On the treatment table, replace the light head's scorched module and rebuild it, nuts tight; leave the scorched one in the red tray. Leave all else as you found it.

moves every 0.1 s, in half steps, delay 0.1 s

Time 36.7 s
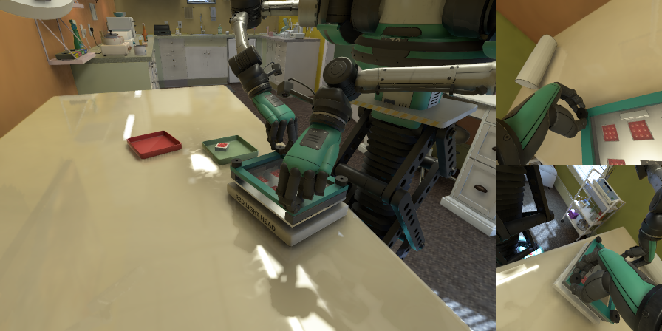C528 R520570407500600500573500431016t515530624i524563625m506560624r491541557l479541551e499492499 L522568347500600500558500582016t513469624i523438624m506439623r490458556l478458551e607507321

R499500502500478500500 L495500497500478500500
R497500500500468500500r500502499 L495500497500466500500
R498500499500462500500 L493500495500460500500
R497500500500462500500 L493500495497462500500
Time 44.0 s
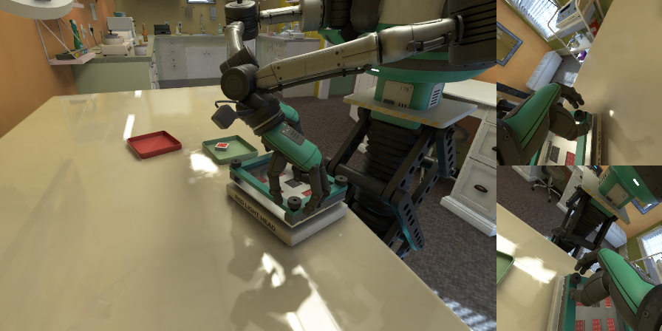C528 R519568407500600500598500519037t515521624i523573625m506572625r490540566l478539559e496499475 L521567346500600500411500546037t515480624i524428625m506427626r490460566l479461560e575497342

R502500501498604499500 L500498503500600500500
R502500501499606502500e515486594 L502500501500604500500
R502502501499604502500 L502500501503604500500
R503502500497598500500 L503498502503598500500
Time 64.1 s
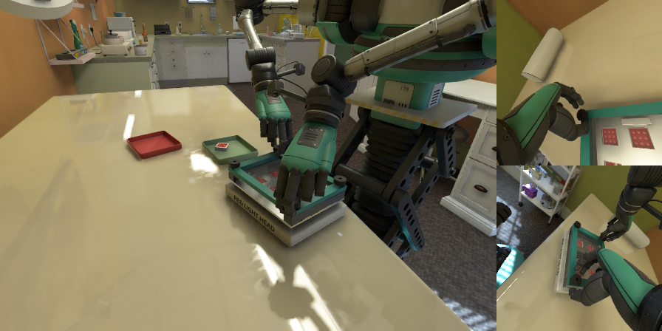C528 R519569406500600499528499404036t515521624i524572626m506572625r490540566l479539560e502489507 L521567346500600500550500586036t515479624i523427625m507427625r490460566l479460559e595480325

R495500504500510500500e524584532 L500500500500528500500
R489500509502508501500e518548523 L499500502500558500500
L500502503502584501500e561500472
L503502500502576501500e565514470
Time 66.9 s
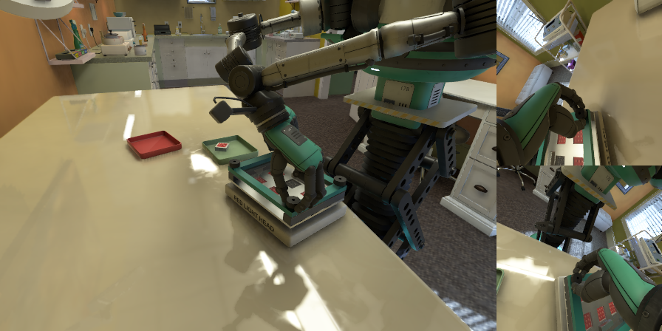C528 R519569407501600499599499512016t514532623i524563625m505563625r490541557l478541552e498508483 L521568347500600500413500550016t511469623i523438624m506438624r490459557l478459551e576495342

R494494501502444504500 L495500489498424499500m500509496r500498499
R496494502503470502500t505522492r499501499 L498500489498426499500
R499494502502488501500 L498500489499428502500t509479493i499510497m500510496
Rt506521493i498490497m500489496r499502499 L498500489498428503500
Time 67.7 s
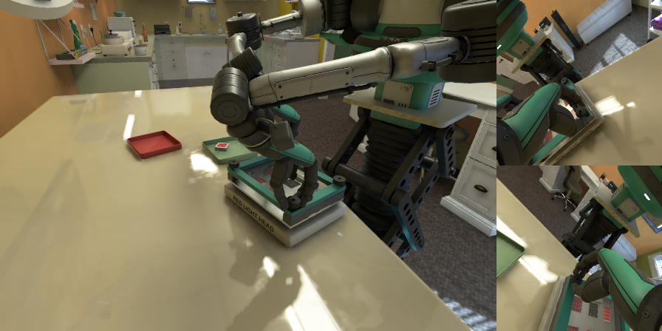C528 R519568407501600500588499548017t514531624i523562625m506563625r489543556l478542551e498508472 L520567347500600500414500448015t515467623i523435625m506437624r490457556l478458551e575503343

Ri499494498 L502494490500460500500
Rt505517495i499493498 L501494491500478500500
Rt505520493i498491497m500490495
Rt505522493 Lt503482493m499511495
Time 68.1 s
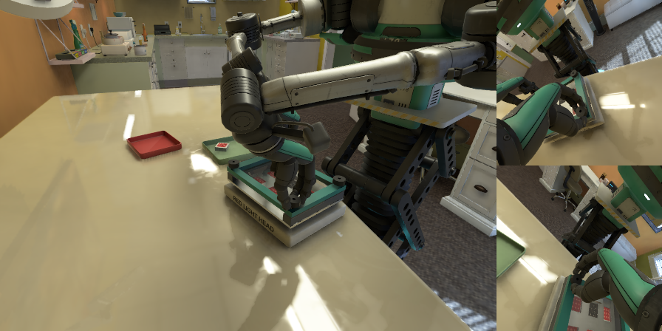C528 R518568407501600500588499548017t515531624i524562625m506563625r489543556l478542551e498507472 L520567347500600501430501428015t516466623i524435625m506437624r490457556l478458551e579504339

Rt505523492i498489497m500488495
hold
R499496502499488502500t504522493i499490497m500489495 L503498492497490500500
R498500503499468502500t504520494i499491497m500490496 L502502494497476500500
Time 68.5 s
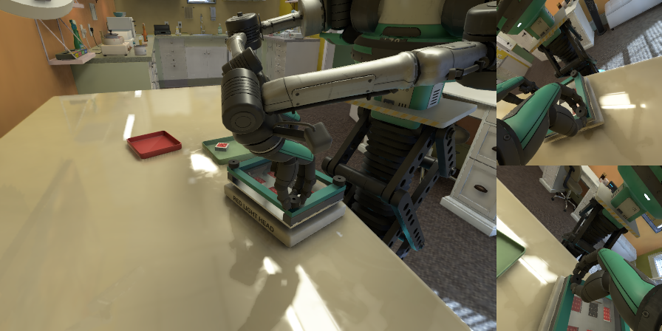C528 R519568407501600500587499549016t515531624i523562625m506562625r489543556l478542551e498507472 L520567347500600501431501428015t515466623i524435625m505438624r490457556l478458551e579504339

R499502502500438503500t503517495i499492497m500492496e501480460 L502504494499458502500
R499504502500410503500t503514496i499494498m500493497e501448440 L502504494499442502500
R499504502500396503500t502512497i499496499m500494498e503416429 L502504494499430502500
R498504503502392501500e510410434 L502502494500426500500
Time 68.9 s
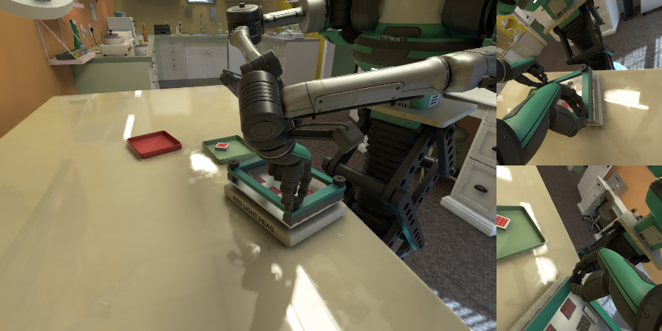C528 R519569407501600499551500586017t516530624i524562625m506562625r489543556l478542551e498502463 L520568347500600500459500409015t515467623i524435625m505438624r490457556l478458551e585505334

R495504504502390501500t502512497e514424449 L502500497500422500500
R495504504502390501500t502512497m500495498 L502500497499416502500t502482493i498513496m501509496
R497504505502390501500t502511497i499497499 L501500498499408502500
R498504503500390500500t502510497i499498499m500496498e503466500 L501500498500402503500
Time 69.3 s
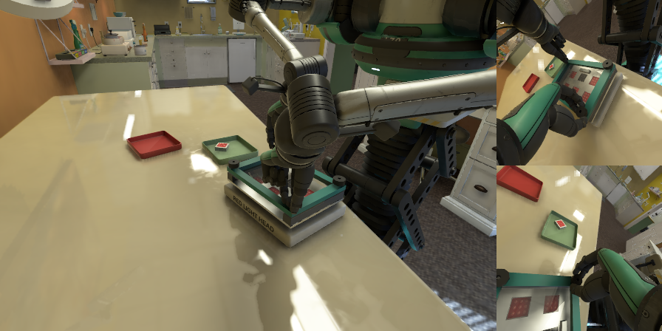C528 R518569407500600500473500596017t516529625i523561625m506562625r489543556l478542551e501487453 L520568346500600499517499401015t516467623i524435625m506438623r490457556l478458551e599505324

R498504503500390500500t501510497i500499499m500498499 L500498500500402503500
R499502504500392500500t501514496i500498499m500497499 L502494501502404501500e569470475
R499502504500394500500t501520494i500496499m500495498r500500501e492472536 L499492502502420501500
R499504504500392500500t501528490i499491497m499491496 L498492503500444503500e529474491
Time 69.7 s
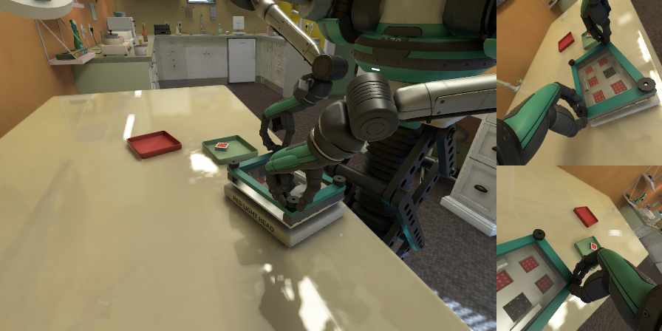C528 R518568407500600500411500546018t518528625i523561625m506561624r489543556l478542551e501479454 L520567346501600500577499436015t516468623i524436625m506439623r490457556l478458551e615502317

R499504504498390499500t501529490e490468566 L499496504500468503500e515480496
R499500504498390499500t499528490i498491497r500500499
R502502504498390499500t498526490e486498610 Lt501481493i498511496m499507497
R502498504500390497500t497524492i498492498m500492497e488532646 Lt500488497i498508498m500504499
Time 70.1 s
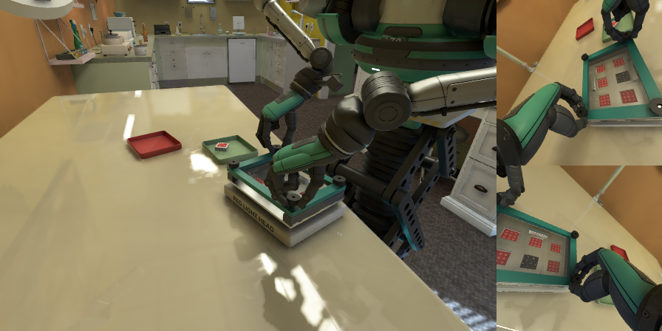C528 R518569406500600501405500468016t519530624i524561625m505560624r490543556l478542551e499472466 L520567346499600500588501453015t515468623i524436624m506439623r490457556l478458551e620498316

R502494504497410498500t496520493m500493497e497550644
R500494503496436499500t496518494i499491497e505548608 Lt500487496m500505498
R500494500497464500500t495514496i499492498m500492497 Lt501484495i499509497m500506497
R500496500498486499500t495511497i499493498m501493497 Lt501481494i499511497m500507497
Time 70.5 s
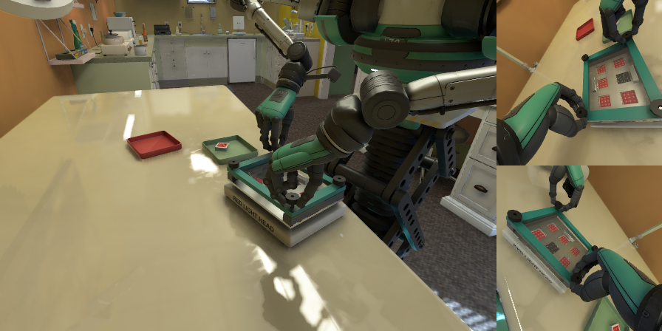C528 R518568407499600501439500421016t518532624i524563626m506563625r490543556l478542551e498479492 L520566346499600500588501453016t514469624i523436625m506439624r490457556l478458551e620498316

Rt496510497i499494498m501494497 Lt501484495i499509497m500506498
Rt497509497i499496498m500494497 Lt501482494i499511497m499507497
Rt497507498i499497499m499495498 Lt501481493i498511496m499508496
R499496502t498508497i499496499m499493497e499510512 L500500500
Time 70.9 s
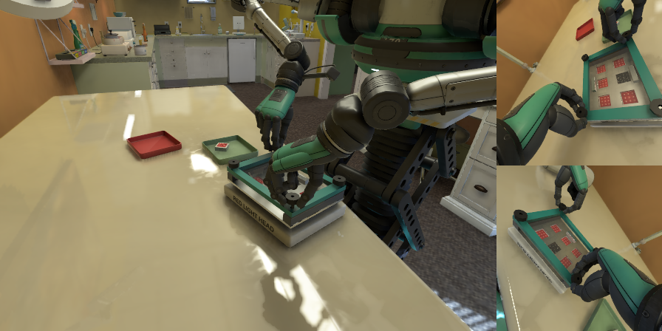C528 R518568407499600501442500419018t515531624i524563625m507564625r490543556l478542551e499479494 L520566346499600500588501453015t514468624i524436625m506439624r490457556l478458551e620498316

R498492499t499514496i499493498m500490496e501512516 L498496499500500497500t502479493i498513496m500510497
R490486493t500519493i498490497m500488495e502516514 L491490496
R478480482t500522492i498489497m499486494e501512508 L480484491t502483495i499511497m500508498
R462482466498500499500i498491497m499487494e497510500 L467490481500502500500t501486496i499509497m500506497
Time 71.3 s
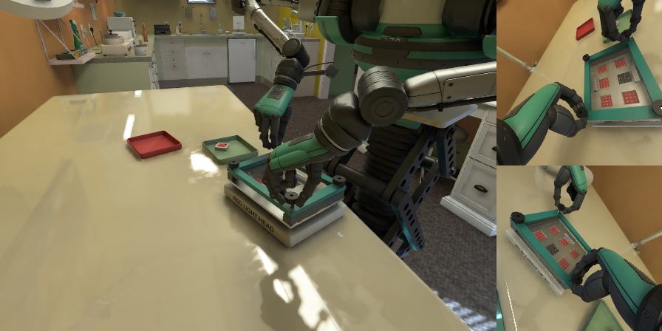C528 R517566406500600501441501419016t515531624i524561625m507563625r490543556l478542551e499481496 L519565345500600500588500453015t514469624i523437625m506439624r490457556l478458551e619497316

R446486452e495504482 L454502475499506502500m500506497
R430492439498498499500t501520493i499492497e493494468 L451524473500506500500t501484495
R422496433i499493498m499488495 L454544475500504500500t502481494i498510497m500507497
R419500434499498502500t502519494m499489495 L465562480t502478493i498511497m500508497
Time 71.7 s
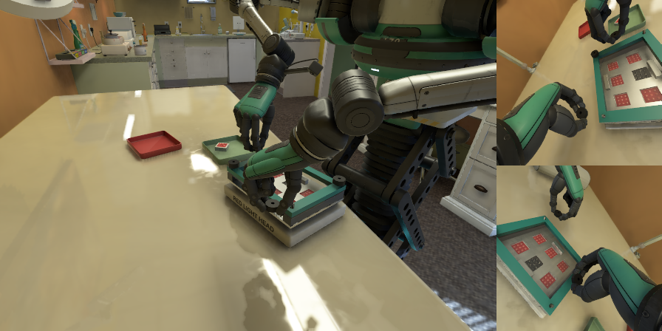C528 R504564395500600501442501419016t514531624i524561625m507563625r490543556l478542551e498482493 L510567340500600500586500450016t513469624i524437624m506439624r490457556l478458551e611499318

R418498433499498502500t502518494i498494498 L471568485499502502500t503477492i498512496m500509496
R419500434 L481568489
R421502432499498502500t501517495i499494498m500490496 L486560492t502480493i498512496m499509496
R421502432t501518494 L489546495t502481493i498511496m499508496
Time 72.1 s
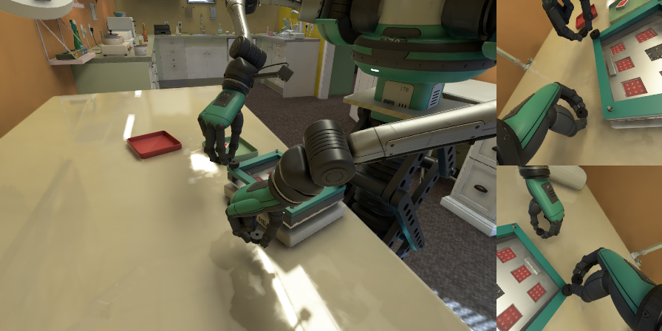C528 R486564381500600501443501418017t515531624i523561625m506563625r490543556l478542551e496481481 L504582337500600500586500448015t514469624i524437625m507439624r490457556l478458551e603508322

R421506435499498502500i499493498m500489496e504510432 L494534498t502488497i499507498m499505498
R430518443e506518436 L498520499
R441534452497498500500e507532441 L500510500t502486496i499508497
R455556463t501517495i499494499m499490496e508544447 Lt501484495m500506498
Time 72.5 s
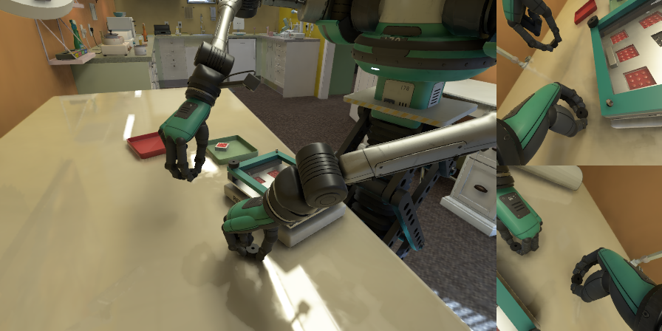C528 R470567368500600501445501417017t515531624i523561625m507563625r490543556l478542551e497483466 L503587336500600500586500449016t514470624i524437625m506439624r490457556l478458551e600512325

R465572470 Lt502482494i498510497m500507497
R473578479t501515495i499495498m499491496 Lt503479493i498511496m500509496
R481574485t501513496i499495498m499492497 Lt503477492i498512496
R487558491t501511497i499496499m500493497 Lt502476492i498513496m500510496
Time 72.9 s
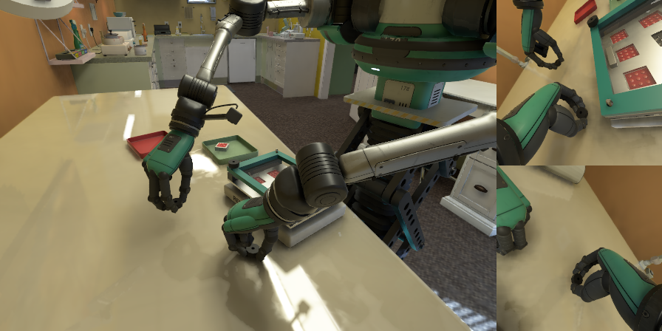C528 R464581362500600500445500416017t515531624i524562625m506563625r490543556l478542551e499494456 L503587336500600499586500449015t514469624i523437625m506440624r490457556l478458551e600512325

R493544495t501513496m500491496
R495528497t501516495i499494498m500490496 L502510501
R497516498t501515496 Lt502478492m499508496
Rt500512497i499496499m499492497 Lt502480493i499511496m499507497
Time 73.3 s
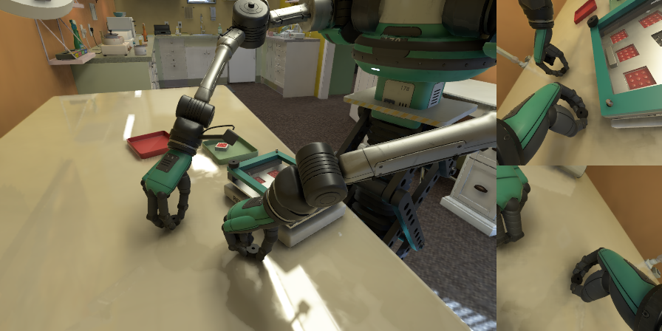C528 R462589361500600500445500417017t516531624i523562625m507563625r490543556l478542551e502501452 L503587336500600499586500449015t514469624i523438625m507440624r490457556l478458551e600512325

Lt501481494i499510496
Rt500515495i499495498m499491496 Lt501482495i499510497
hold
Rt500512497i500496499m500492497 Lt502484495i498509497m500506497
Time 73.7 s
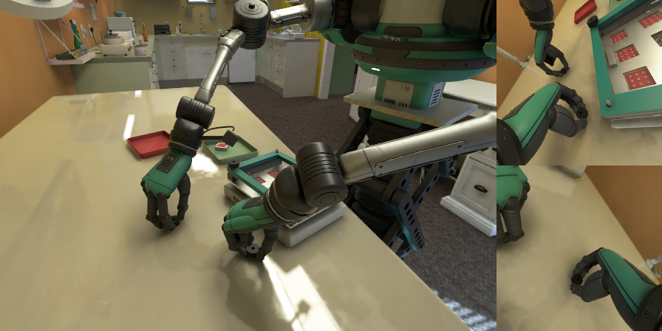C528 R462590361500600500445500417017t516531624i523562625m506563625r490543556l478542551e502501451 L503587336500600499586500449015t514469624i524438625m506440624r490457556l478458551e600512325

Rt500505499i500498500m500497499 Lt501492498i499504499m500503499
Rt500499500i500500501m500501500 Lt500500499i500500499m500499500
Rt500499500i499501500m500501500 Lt500501500i500499500
Rt500498500i499502500m500502500 Lt500502500i500498500m500499500
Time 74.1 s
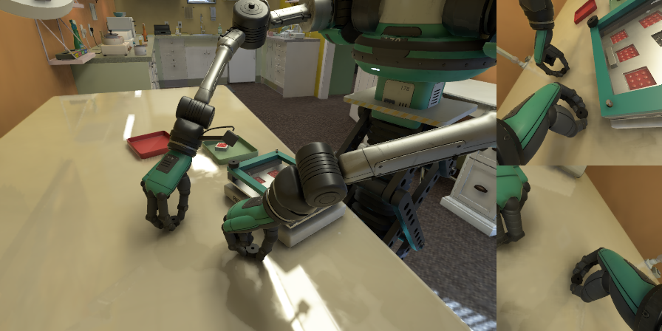C528 R462589361500600500445500417019t516529624i524562626m506564625r490543556l478542551e502501451 L503588336500600499586500449017t514470624i524437625m506439624r490457556l478458551e600512325

R499504502t500498500i500503500m500502500 Lt500502500i500498500m500498500
Rt500496500i500504500m500504500 Lt500504500i500496500m500496500
Rt500491500i500510499m500507500r500498503l500500503 Lt501510500i500490500m500490500r500500503l500502503
Rt499490500i500511499r500498507l500499503 Lt501511501i500489501m500491501r500501504l501503505
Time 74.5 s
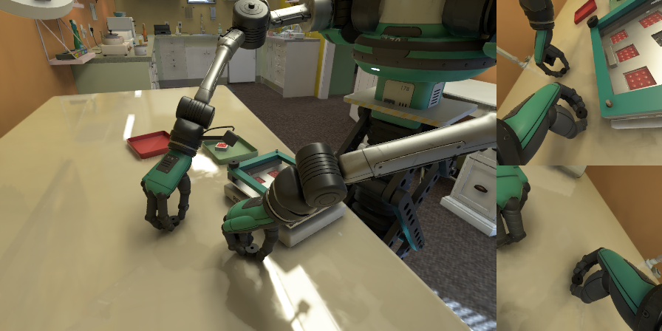C528 R462590361500600500445500417023t516528624i523565626m506567625r490543556l478542551e502501451 L502588336500600500586500449021t514471623i523435624m506435624r490457556l478458551e600512325

Rt499490500i501509499r500500505l501498506 Lt502512502i500488501m500494501r500502507l500501503
Ri501502500r500500502 Lt501509502i500490501m500497501r500501504l501501505
R500500500t499495500i501498500r500500502l500500503 Lt501508501r499499503
R500496500i500500501r500499504l500499503 Li501496501m501498501r500500502l501501504
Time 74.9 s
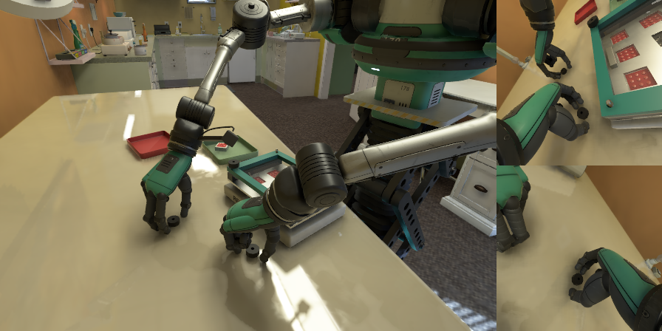C528 R462590361500600500445500417039t515520624i524575625m506572625r490542562l479539557e502501451 L502587336500600500586500449038t515478624i523423625m506428625r490459562l478460556e600512325

R500484500500506500500t501509499i499499500m500497499r500499503l500500502 L504506498t501503500i501501500r500501503
R500470500500514500500t502519497i499495499m500493498r500500499l501500499 L506502499t500499500i500504500m500499500
R503454502500526500500t500500501i500500501m501500500r500500499l501500500 L504490501i500505500r500501502l500500501
R507438505500542500500t499496501i500500501r500500502l501500501 L504474501500502500500i500505500m500501500
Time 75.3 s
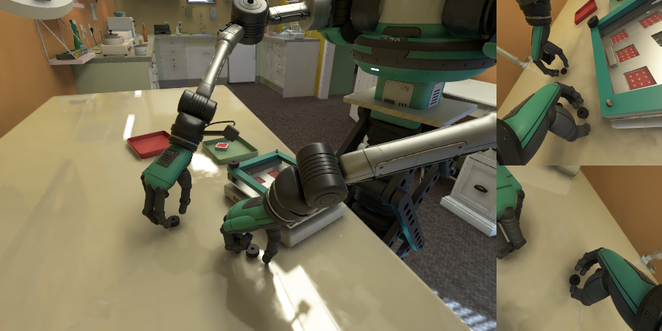C528 R462585361500600500439500421026t516529623i523571624m506568624r490541564l479540558e501499452 L503587336500600500586500449040t515481624i524424625m506427625r490460565l479461559e600512325

R512428511501560498500t499492502r500500502 L505452503500506500500t500495500i500502500m500503500
R519424515501576498500i500499500m500502501r500500502l500500501 L508436503500510500500t500501500m500500501
R530430523502590501500 L513426506500518500500t500500501i500501500m500499500
R541442531502600501500 L521424512501528498500t500501500m500499500
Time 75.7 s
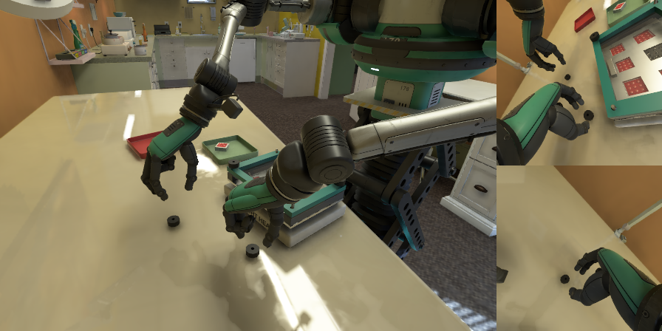C528 R465570364500600499409500458036t515522625i523573626m507572625r490541566l479539560e500488452 L504576337499600500583500444035t515478624i524427625m506428626r490460566l479461560e602508323

R553458542501606498500e520472461 L535432520501542498500
R565474553501606498500 L547442528500558500500
R572488558503606500500 L560460537500574500500
R575496560504606498500 L571474545501588498500
